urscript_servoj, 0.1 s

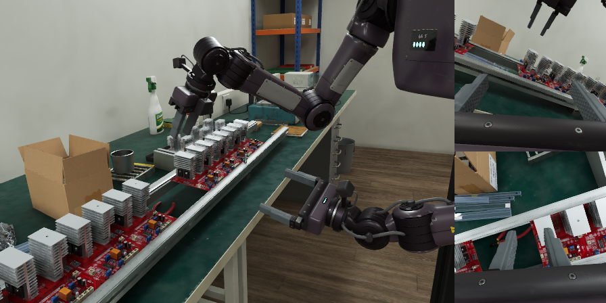R joints 21 19 -6 103 -6 -104 -115, 572 -334 206, 32 -36 -88, -83 -56 -7, 36. L joints -8 12 -43 88 -8 27 -159, 406 -127 97, 60 -78 17, -78 -53 34, 110. Torso joints 730. Camera 745 524 428, -31 -90 -31, -94 34 -4
servoj([0.3671, 0.3385, -0.1052, 1.8034, -0.1104, -1.8224, -2.0021]) # right
rq_move(173) # right
servoj([-0.1475, 0.2179, -0.7554, 1.5336, -0.1397, 0.4759, -2.7786]) # left
rq_move(0) # left
set_torso([0.730])

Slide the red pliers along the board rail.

servoj([0.4056, 0.3481, -0.1752, 1.7394, -0.0486, -1.8252, -1.8518]) # right
servoj([-0.1478, 0.2181, -0.7555, 1.5345, -0.1398, 0.4756, -2.7787]) # left
